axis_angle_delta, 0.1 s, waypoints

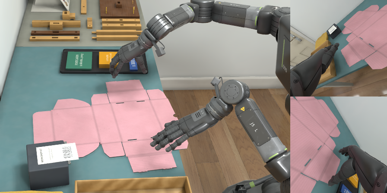R 625 -205 869, -2 -25 -97, 99 11 -5, 96, tips 15 -12 123, 21 106 124, 4 106 125, -13 107 122, -28 104 102. L 489 234 874, 5 1 -100, -100 -7 -5, 30, tips 56 -104 74, 26 -144 97, 5 -154 102, -18 -145 98, -39 -122 87. Base. Camera 768 1247 1722, -12 -83 -55, -99 11 5

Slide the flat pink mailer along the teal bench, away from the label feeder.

right position: 0.0 0.0 -2.3; rotation: -0.15 -0.70 0.70 0.6; thumb: 0.0 0.0 0.0; index: 0.0 0.0 0.0; ring: 0.0 0.0 0.0
left position: 3.1 -7.4 -5.4; rotation: 0.03 -0.94 0.35 0.3; gripper: 3.0; thumb: -0.2 -0.1 0.0; index: 0.0 0.0 -0.1; middle: 0.0 0.0 0.0; ring: 0.0 0.0 0.0; little: -0.1 -0.1 -0.2
base: 0.0 0.0 0.0
